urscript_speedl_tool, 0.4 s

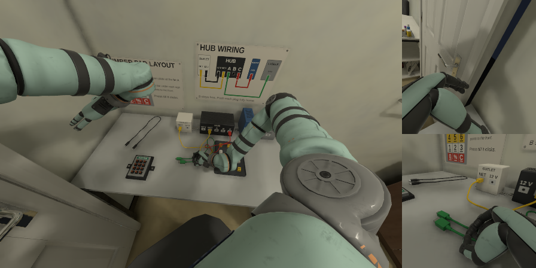R -17 621 354, -64 75 -15, -24 0 97, 0, tips 15 37 91, 16 49 92, 5 37 60. L -326 266 316, -74 51 45, 38 -23 89, 81, tips 13 10 103, 18 -89 104, 3 -90 105. Base. Head -32 44. Camera 622, 3 75 67, 100 -4 0

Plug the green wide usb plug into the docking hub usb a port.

speedl(in_tool([-0.010, -0.057, -0.010, 0.40, 0.00, -0.45]), a=5) # right
rq_move(254) # right
set_thumb([-0.002, -0.005, 0.002]) # right
set_index([-0.002, 0.006, 0.002]) # right
set_middle([0.000, 0.000, -0.008]) # right
speedl(in_tool([0.000, 0.000, 0.000, 0.00, 0.00, 0.00]), a=5) # left
rq_move(0) # left
set_thumb([0.000, 0.000, 0.000]) # left
set_index([0.000, 0.000, 0.000]) # left
set_middle([0.000, 0.000, 0.000]) # left
set_base([0.000, 0.000, 0.000])
set_head([0.00, 0.00])
